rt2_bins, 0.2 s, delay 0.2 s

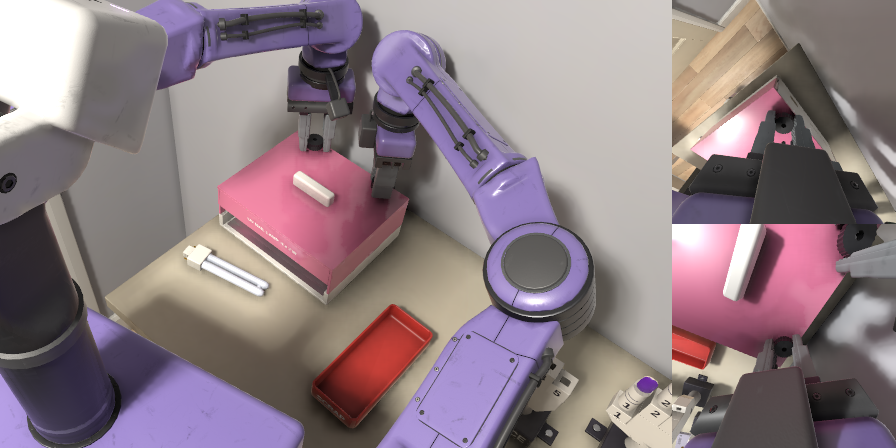R 576 -64 106, 0 0 -100, 89 45 0, 25. L 603 63 106, 0 0 -100, 51 -86 0, 26. Base. Camera -64 -229 749, 62 22 -75, 45 -89 11

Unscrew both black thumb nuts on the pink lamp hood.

0 128 128 128 128 128 86 154 128 129 128 128 128 85 155 128 128 128
